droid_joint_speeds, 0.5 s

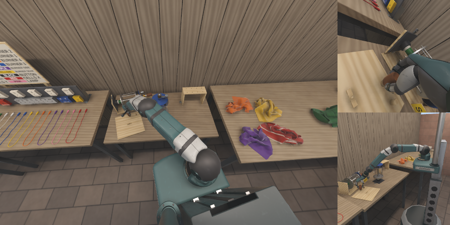R joints -28 80 56 8 0, 696 359 58, 0 0 -100, 88 47 0, 26, tips 15 26 124, 21 68 125, 4 67 125. Torso joints 704. Camera 10 154 926, 56 -15 -82, -26 -96 0

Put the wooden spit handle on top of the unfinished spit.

[0.00, -0.07, 0.06, 0.00, 0.00, 0.89, 0.001, 0.003, 0.000, 0.000, -0.003, 0.000, 0.000, 0.000, 0.000, 0.000]
